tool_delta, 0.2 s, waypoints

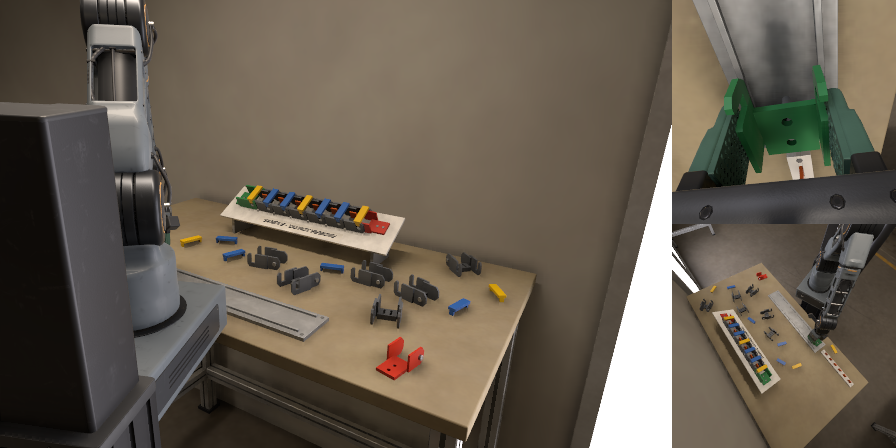R -407 432 1021, 0 100 0, -50 0 -87, 55. Base. Camera 489, 1 33 95, 100 -3 0

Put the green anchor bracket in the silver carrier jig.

R500500506500500500491 B500500500
